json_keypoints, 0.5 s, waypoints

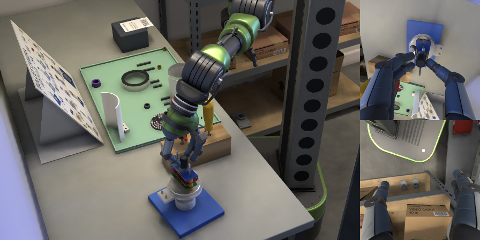R 116 -245 656, 6 15 -99, 91 40 12, 126, tips 0 -75 146, 12 74 147, -12 74 147. L 339 729 1040, -3 -3 -100, 81 58 -5, 22, tips 0 20 146, 12 -19 147, -12 -18 147. Base. Camera 298 1639 1902, 4 -77 -63, -100 -1 -4
{"right": {"points": [108.6, -263.9, 773.9, 49.2, -274.8, 647.1, 181.9, -216.1, 664.0], "thumb": [0.0, -74.9, 145.6], "index": [11.5, 73.7, 146.7], "middle": [-11.5, 73.7, 146.7]}, "left": {"points": [343.3, 733.2, 1159.7, 356.1, 741.3, 1038.9, 322.2, 717.2, 1040.8], "thumb": [0.0, 20.3, 146.1], "index": [11.5, -19.2, 147.1], "middle": [-11.5, -17.7, 146.8]}, "base": [0.0, 0.0, 0.000]}

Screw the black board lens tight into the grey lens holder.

{"right": {"points": [108.7, -264.5, 773.7, 49.1, -274.7, 646.8, 182.2, -216.9, 663.8], "index": [11.5, 73.6, 146.8], "middle": [-11.5, 73.6, 146.8]}, "left": {"points": [344.9, 731.3, 1159.8, 350.6, 732.4, 1039.5, 331.7, 726.1, 1040.2], "thumb": [0.0, 10.0, 144.4], "index": [11.5, -10.3, 145.5], "middle": [-11.5, -11.2, 146.8]}, "base": [-0.2, -0.1, 0.000]}
